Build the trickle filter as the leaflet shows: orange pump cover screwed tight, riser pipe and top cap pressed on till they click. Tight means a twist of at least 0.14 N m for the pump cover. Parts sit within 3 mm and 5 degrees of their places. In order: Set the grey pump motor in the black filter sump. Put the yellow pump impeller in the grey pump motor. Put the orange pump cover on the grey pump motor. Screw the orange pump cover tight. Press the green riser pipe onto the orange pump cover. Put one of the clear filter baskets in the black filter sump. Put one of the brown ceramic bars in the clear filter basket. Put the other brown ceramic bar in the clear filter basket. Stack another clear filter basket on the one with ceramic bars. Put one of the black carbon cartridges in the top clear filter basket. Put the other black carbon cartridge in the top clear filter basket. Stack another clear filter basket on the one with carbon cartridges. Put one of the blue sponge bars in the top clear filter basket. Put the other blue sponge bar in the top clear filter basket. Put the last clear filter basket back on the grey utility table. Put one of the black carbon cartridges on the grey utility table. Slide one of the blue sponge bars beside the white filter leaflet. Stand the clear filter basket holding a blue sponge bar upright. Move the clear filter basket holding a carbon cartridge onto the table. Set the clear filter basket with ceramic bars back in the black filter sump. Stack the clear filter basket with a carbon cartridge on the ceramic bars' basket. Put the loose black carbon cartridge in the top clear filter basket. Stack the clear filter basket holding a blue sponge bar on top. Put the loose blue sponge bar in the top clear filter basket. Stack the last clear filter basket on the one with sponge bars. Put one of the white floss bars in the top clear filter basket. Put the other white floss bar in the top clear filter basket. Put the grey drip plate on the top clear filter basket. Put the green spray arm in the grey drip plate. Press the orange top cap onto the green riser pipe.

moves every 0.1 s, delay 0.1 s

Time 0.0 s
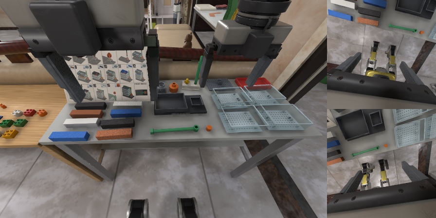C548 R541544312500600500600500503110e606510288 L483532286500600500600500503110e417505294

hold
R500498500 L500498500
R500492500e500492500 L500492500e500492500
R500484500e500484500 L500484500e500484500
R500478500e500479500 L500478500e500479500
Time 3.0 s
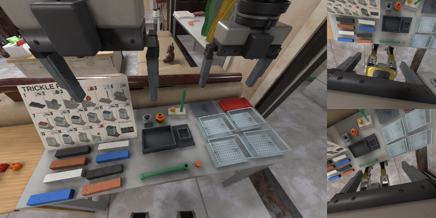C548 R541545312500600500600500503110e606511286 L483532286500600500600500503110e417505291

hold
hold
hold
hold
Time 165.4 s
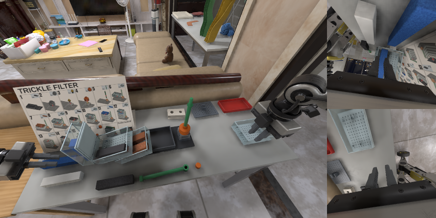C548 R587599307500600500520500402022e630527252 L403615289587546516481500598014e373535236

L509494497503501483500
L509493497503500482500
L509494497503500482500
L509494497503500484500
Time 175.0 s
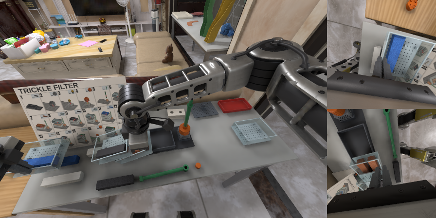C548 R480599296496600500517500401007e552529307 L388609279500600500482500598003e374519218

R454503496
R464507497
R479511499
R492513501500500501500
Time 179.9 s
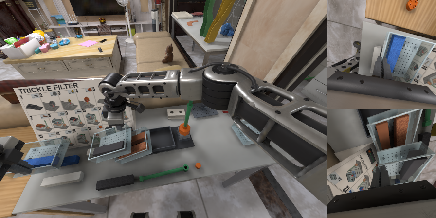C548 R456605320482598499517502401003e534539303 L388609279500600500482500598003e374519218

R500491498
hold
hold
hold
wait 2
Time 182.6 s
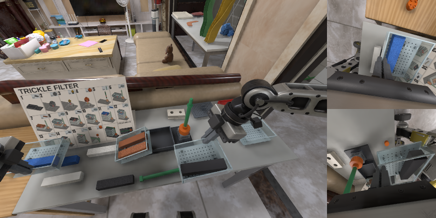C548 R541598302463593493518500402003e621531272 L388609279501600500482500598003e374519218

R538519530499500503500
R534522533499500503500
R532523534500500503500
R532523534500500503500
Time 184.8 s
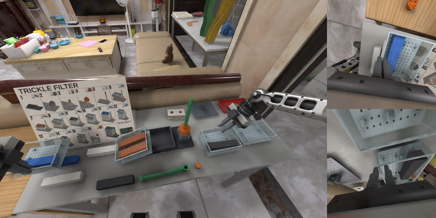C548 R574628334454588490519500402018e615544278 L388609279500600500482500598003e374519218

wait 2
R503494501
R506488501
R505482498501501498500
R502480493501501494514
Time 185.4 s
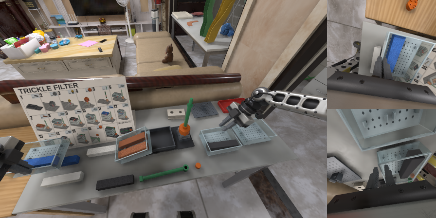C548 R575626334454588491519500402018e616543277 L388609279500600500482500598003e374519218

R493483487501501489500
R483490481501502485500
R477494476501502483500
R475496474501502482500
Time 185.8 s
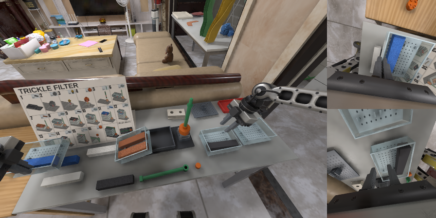C548 R572619329468594493517499401032e620537274 L388609279500600500482500598003e374519218

R475498474500503481500
R475500475500503482500e485495521
R478502478501503483500e483495523
R481503481501503486500
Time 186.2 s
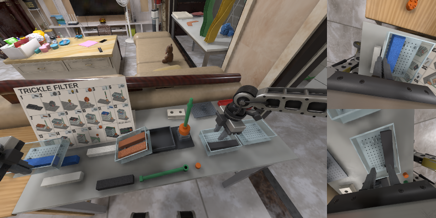C548 R561618318494600495513496401032e616534279 L388609279500600500482500598003e374519218

R487504486500502491500
R493505492500501495500
R498505497
hold
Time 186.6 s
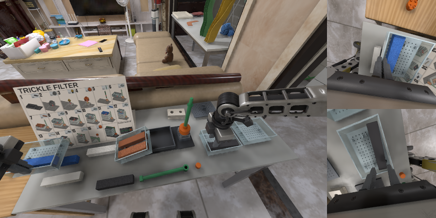C548 R556619312509600497510496401032e610534286 L388609279500600500482500598003e374519217

hold
hold
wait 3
R500504500
R501508499
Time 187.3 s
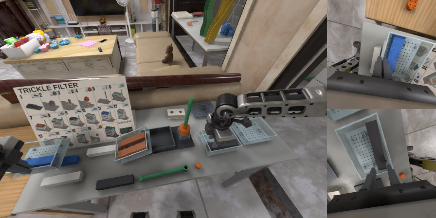C548 R556620311509599496510495401032e610534286 L388609279500600500482500598003e374519217

R501511499
R501511500501500500500
R501512500
R501512499
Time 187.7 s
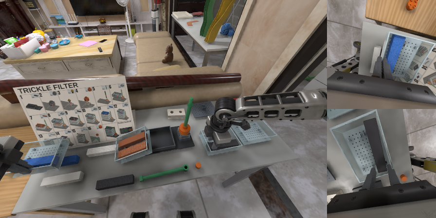C548 R556624311510599497510496401032e609536286 L388609279500600500482500598003e374519217

R501510499
R501507500
R501504500
R500502500
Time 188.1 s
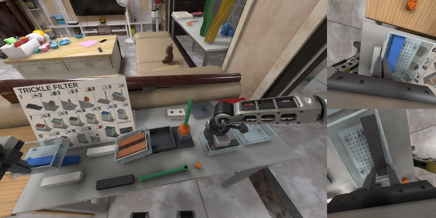C548 R556628311510599497510496401032e609538287 L388609279500600500482500598003e374519217

hold
hold
R500499500500500500468
hold
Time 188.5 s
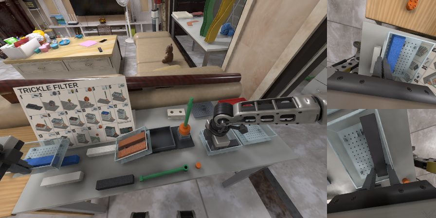C548 R556629311510599497510496401032e608538287 L388609279500600500482500598003e374519217

hold
hold
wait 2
R501497500
R501493500500500501500
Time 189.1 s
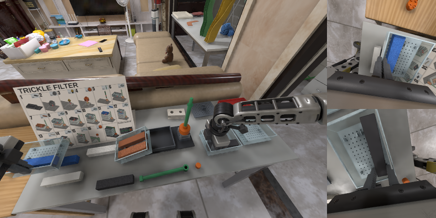C548 R556628311510600497510496401028e609538287 L388609279500600500482500598003e374519217

R501493500500499502500
R501497500501498502500
R500498500501497502500
R500498500501497502500
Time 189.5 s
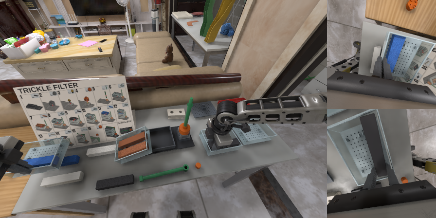C548 R557626311507600498511497401028e610537285 L388609279500600500482500598003e374519217

R500498501501498502500
R500499500500498503500
R500499500500497503500
R500498500501497502500
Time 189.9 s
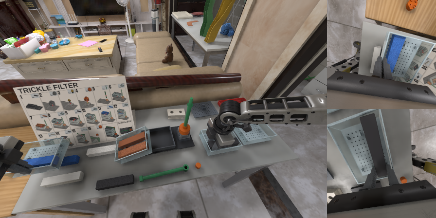C548 R557625311503600499516498401028e612537283 L388609279500600500482500598003e374519217

R500498500501498502500
R500499500500498502500
hold
hold
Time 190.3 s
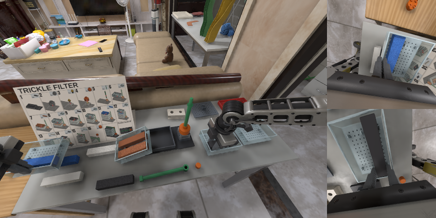C548 R557625311500600500519500402028e613536282 L388609279500600500482500598003e374519217

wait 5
R501502500
R501504499
R500506499
R500507500
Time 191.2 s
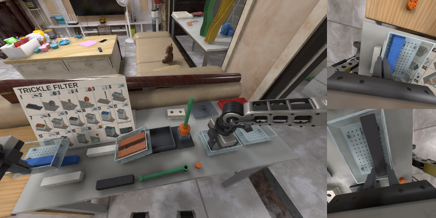C548 R557626311500600499519499402028e613537282 L388609279500600500482500598003e374519217

R500507500
R500506500
hold
hold
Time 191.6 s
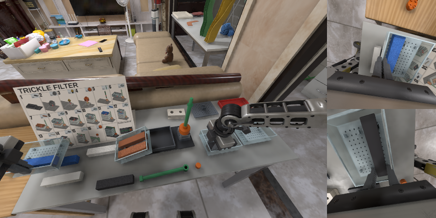C548 R557629311500600500519500402028e613538282 L388609279500600500482500598003e374519217

hold
R500500500500499500515
R500500500500499500503
hold
hold
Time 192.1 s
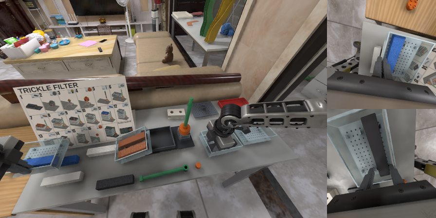C548 R557629311501600500520499402031e613538283 L388609279500600500482500598003e374519217

hold
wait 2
R500494500500501500503
R500485500
R500472499
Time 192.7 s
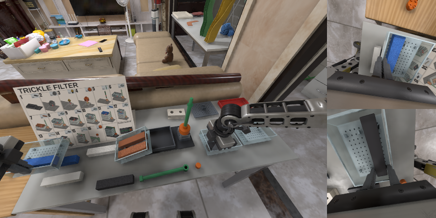C548 R557628311500600500519500402034e613538282 L388609279500600500482500598003e374519217

R497463498e506480496
R485465493500499499500e499483504
R471473486500500498480e489491514
R460481481500500497500e478497524
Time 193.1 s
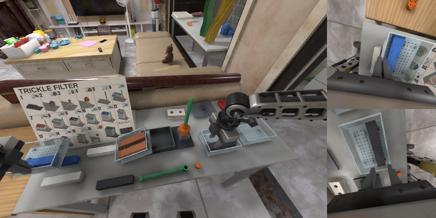C548 R554615310501600500520500402034e614532282 L388609279500600500482500598003e374519218

R454486479501500497500e467498531
R450490480501500497500
R448493483501500497500
R447496485500500497500
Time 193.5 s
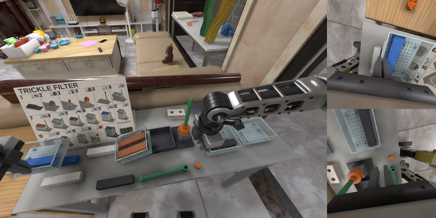C548 R535608301505600501519500402014e601531294 L388609279500600500482500598003e374519218

R446498488500500497500
R446499491501500497500
R445500492501500498500
R445500495501500498500
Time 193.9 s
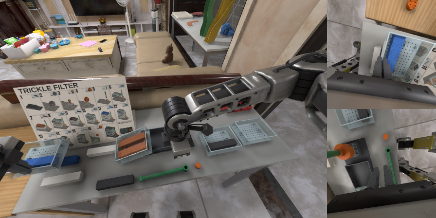C548 R512607296510599502519500402014e575534305 L388609279500600500482500598003e374519218

R445499498501500497500
R445500501501500497500
R446500504501499498500
R453503505501499498500
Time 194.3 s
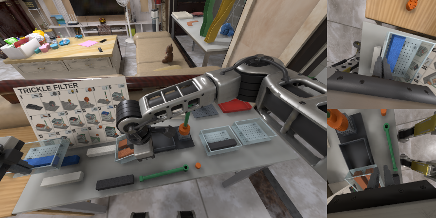C548 R488607294515599503519500402014e549537306 L388609279500600500482500598003e374519218

R463506504
R479511503501500500500
R492513502501500500500
R499509501
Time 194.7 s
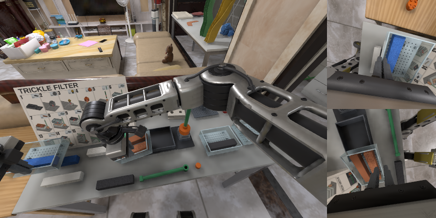C548 R472609296517598504520501402014e532539302 L388609279500600500482500598003e374519218

R500504501
hold
hold
hold
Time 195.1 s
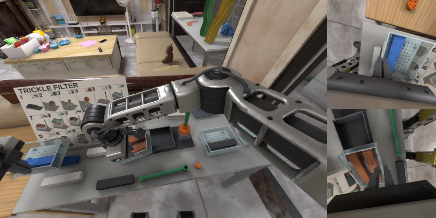C548 R471612296517598504520501402014e531540302 L388609279500600500482500598003e374519218

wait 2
R501504501
R501510501499500500500
R502514501
R502515500
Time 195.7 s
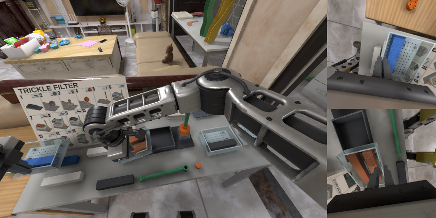C548 R472614296517598504520501402014e532541301 L388609279500600500482500598003e374519218

R502512500
R502508500
R501504500
hold
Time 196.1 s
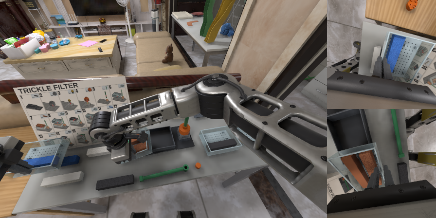C548 R472619296517598504520500402014e532544301 L388609279500600500482500598003e374519217

hold
R500500500
hold
R500500500500501500486
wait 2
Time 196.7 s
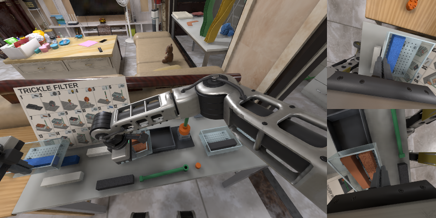C548 R472619296517598504519500402002e532544301 L388609279500600500482500598003e374519218

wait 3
R501496500
R501492500
R501490501
R501490501
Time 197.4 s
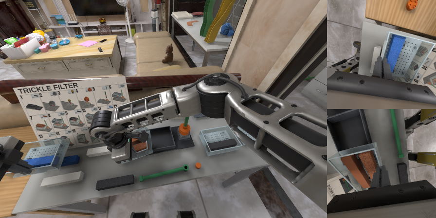C548 R473617296517598503519500402003e532544301 L388609279500600500482500598003e374519217

R500492501
hold
hold
hold
hold
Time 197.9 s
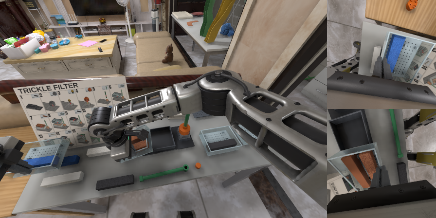C548 R473615297517598503519500402003e533542302 L388609279500600500482500598003e374519217

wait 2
R501498500501500502500
R502497500501500505500
R503496501500500508500
R504496501499500509500
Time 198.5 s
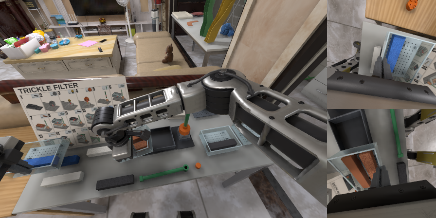C548 R474615296513599503519501402003e535542302 L388609279501600500482500598003e374519217

R504495501499500510500
R504495501500500510500
R504495501500500510500
R505495501499500511500
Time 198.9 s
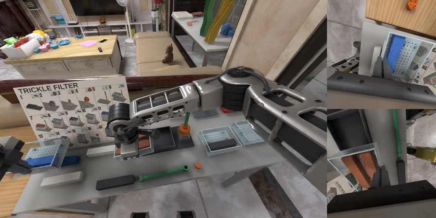C548 R475613297498600502519502402003e545542305 L388609279501600500482500598003e374519217

R507495501499500511500
R510495503500500510500
R517496508500500508500
R524497513500500506500
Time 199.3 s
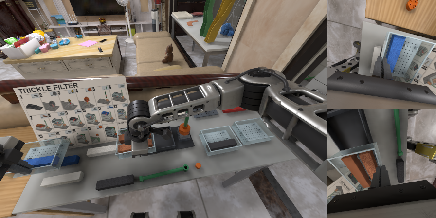C548 R479611298482598500519503402003e557543306 L388609279501600500482500598003e374519217

R529499515
R530500515
R529502514
R527503512
